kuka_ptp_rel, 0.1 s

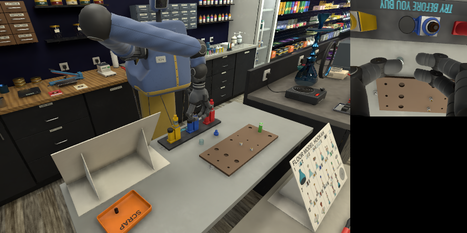R joints 112 26 -112 122 -70 10 82, 611 -47 124, 0 0 -100, -22 98 0, 20, tips 0 -22 158, 15 21 160, -15 20 160. Torso joints 688. Base. Camera 1379 -538 640, -80 37 -48, 44 89 -5

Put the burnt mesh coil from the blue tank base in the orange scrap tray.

PTP_REL {A1 0.64, A2 -0.34, A3 0.89, A4 1.66, A5 -0.13, A6 0.57, A7 2.13}
GRIP(19.2)
